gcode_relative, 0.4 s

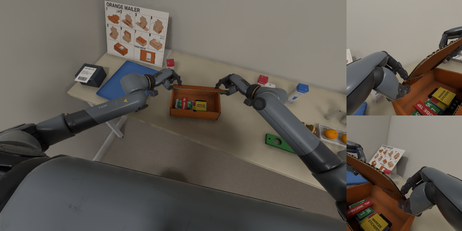R 586 -103 156, 13 58 -81, 83 39 41, 0, tips 16 37 122, 24 56 124, 6 45 63, -14 43 56. L 565 90 158, 21 -56 -80, -87 26 -41, 0, tips 16 -36 122, 24 -55 123, 6 -45 64, -14 -43 57. Base. Camera 114 13 671, 49 10 -87, 21 -98 0

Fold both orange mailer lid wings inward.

T1 G91 G1 X2.4 Y-2.7 Z-4.9 A0.2 B1.2 C-0.2 S0.0
T1 M100 (thumb) -0.6 -13.5 4.6
T1 M100 (index) 0.9 12.8 5.0
T2 G91 G1 X2.2 Y2.5 Z-4.4 A-0.5 B1.2 C0.2 S0.0
T2 M100 (thumb) 0.4 14.8 5.0
T2 M100 (index) 1.1 -14.0 5.5
